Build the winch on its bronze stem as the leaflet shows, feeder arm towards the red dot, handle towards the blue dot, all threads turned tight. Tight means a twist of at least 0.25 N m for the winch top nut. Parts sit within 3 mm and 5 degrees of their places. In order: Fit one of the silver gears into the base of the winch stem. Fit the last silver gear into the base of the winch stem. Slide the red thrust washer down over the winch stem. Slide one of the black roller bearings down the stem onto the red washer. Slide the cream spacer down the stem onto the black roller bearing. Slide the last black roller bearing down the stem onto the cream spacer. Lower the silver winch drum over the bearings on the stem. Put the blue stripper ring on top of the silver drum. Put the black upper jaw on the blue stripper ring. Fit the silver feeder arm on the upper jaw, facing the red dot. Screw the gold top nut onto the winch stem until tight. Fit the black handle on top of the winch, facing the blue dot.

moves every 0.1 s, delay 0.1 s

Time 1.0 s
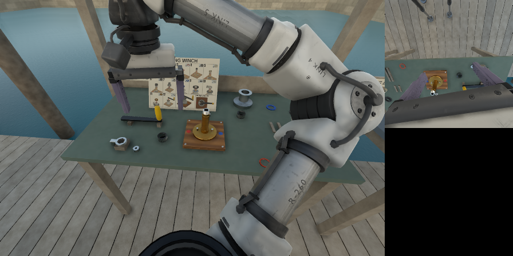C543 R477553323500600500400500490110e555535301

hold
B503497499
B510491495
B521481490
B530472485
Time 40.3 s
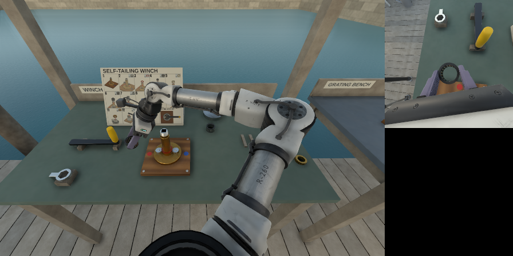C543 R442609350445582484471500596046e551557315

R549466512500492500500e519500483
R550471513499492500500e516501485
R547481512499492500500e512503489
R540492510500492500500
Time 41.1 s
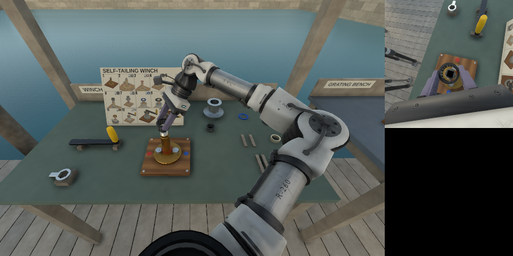C543 R471596357449582474455500589046e562558306

hold
hold
R499503500
R499506499
R499508499
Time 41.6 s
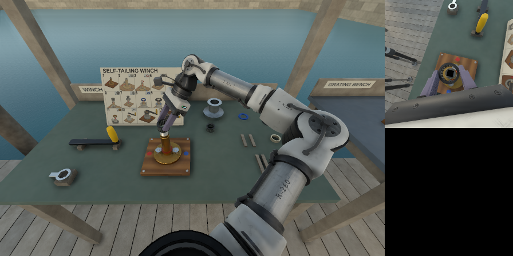C543 R471597357449582474455500589046e562559306

R500509499
R500511500
R500512500
R500512500
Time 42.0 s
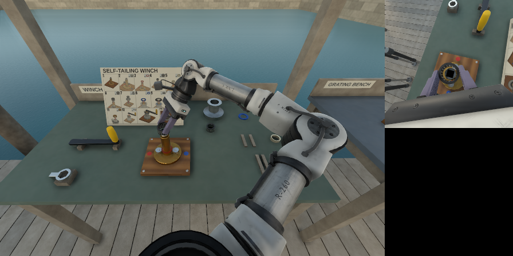C543 R471601356449582474454500589046e563561306

R500512500
R500512500
R500513500
R500516500
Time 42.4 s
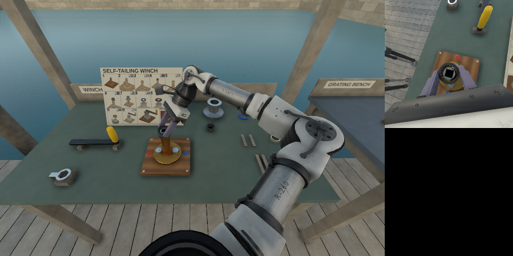C543 R471605357449582474454500589046e563563307

R500518500
R500517500
hold
hold
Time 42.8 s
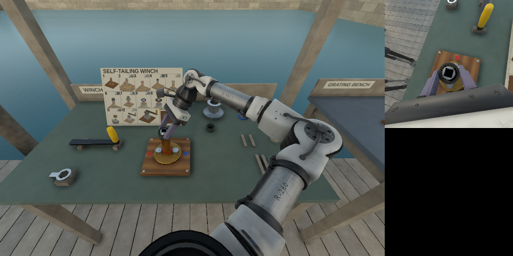C543 R471607357448581474455499589046e563565307

hold
R500520500
R500530500
R500538500
R500540500e501511501
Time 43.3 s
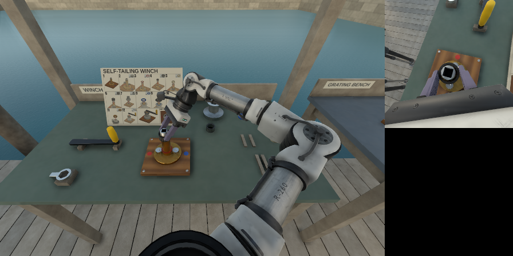C543 R471611357448581474455499589046e564567307

R500540500
R500539500
R500536500
R500531500
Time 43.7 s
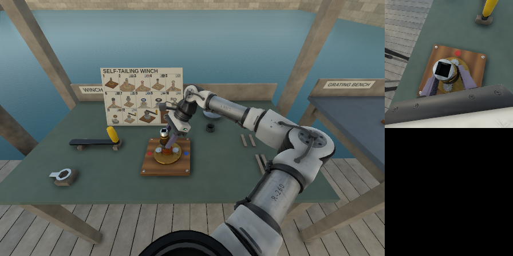C543 R471622357448581474454499589046e564571308

R500522500
hold
R500507500
R500503500
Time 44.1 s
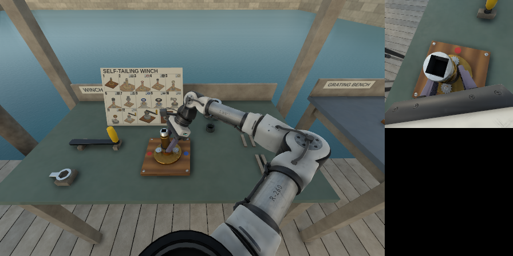C543 R471627357448581474454499589046e564574308

hold
R500502500
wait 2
R500501500500500499518
R500500500
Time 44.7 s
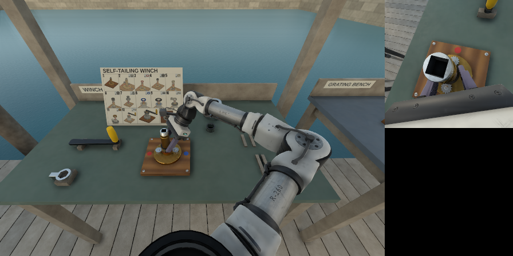C543 R471627357448582474454500589046e564573307

hold
hold
hold
hold
hold
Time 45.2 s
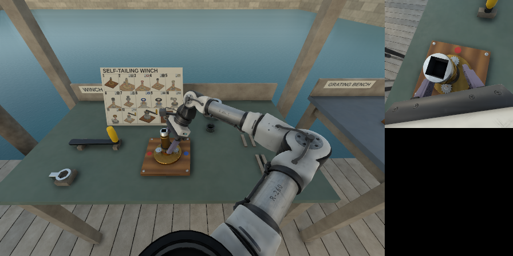C543 R471627357449582474454500589064e564573307

R501499501
R505494503
R513489505500501500500
R528483510500506500500
R542480514500511500500
